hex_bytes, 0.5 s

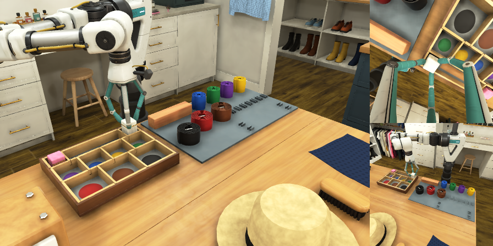R -181 470 845, 0 100 7, -74 5 -67, 38, tips 0 -24 198, 23 13 199, -23 13 199. Base. Camera 543, 0 49 87, 100 1 0

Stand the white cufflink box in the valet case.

8048078D2800800800DDD800800800800800800800800800800800800
